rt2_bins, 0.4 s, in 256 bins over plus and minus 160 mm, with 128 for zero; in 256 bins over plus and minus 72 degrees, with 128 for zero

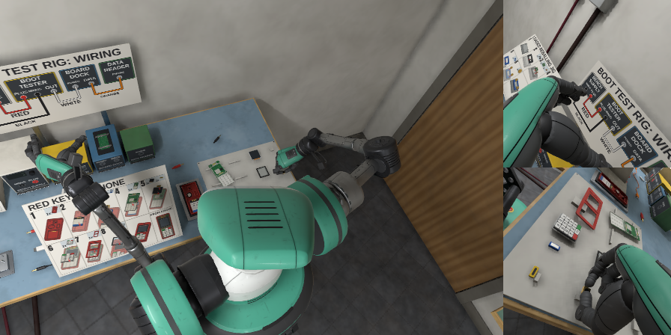R 315 -433 18, 1 1 -100, 28 96 1, 0, tips 18 35 106, 19 57 107, 7 43 65, -10 40 58, -21 40 53. L 541 239 460, 86 -44 -27, -47 -88 -4, 96, tips 15 12 123, 21 -106 124, 4 -106 125, -13 -107 122, -28 -104 102. Base. Camera -148 215 1326, 36 -36 -86, -56 -82 11

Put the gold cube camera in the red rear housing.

0 153 193 135 128 128 128 255 128 128 128 128 128 128 128 129 127 127 129 128 128 128 128 128 128 128 128 128 128 0 128 128 128 128 128 128 128 128 128 128 128 128 128 128 128 128 128 128
